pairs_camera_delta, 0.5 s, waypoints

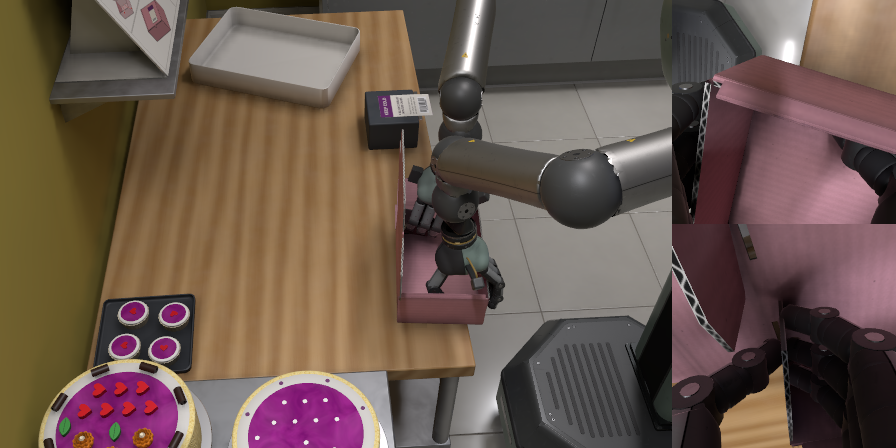R 169 -1 1561, -21 67 71, -19 68 -70, 0, tips 0 -7 142, 23 7 146, 0 7 145, -23 7 145. L 237 134 1440, 18 75 64, -97 22 2, 66, tips 0 42 145, 23 -41 147, 0 -41 147, -23 -42 147. Base. Camera 1992, -2 -69 -73

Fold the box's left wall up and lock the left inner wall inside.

R: position x=+3 y=+9 z=+13 rotation rx=+0.4 ry=+0.3 rz=-0.6 thumb thumb_x=+0 thumb_y=+17 thumb_z=-8 index index_x=+0 index_y=-12 index_z=-5 middle middle_x=+0 middle_y=-9 middle_z=-3 ring ring_x=+0 ring_y=-10 ring_z=-4 | L: position x=-2 y=+6 z=-6 rotation rx=-0.9 ry=-0.1 rz=-0.1 grip=+2 thumb thumb_x=+0 thumb_y=+1 thumb_z=-1 index index_x=+0 index_y=+0 index_z=+0 middle middle_x=+0 middle_y=-1 middle_z=+0 ring ring_x=+0 ring_y=+7 ring_z=-1 | base forward=+0 left=+0 turn_left=+0.0
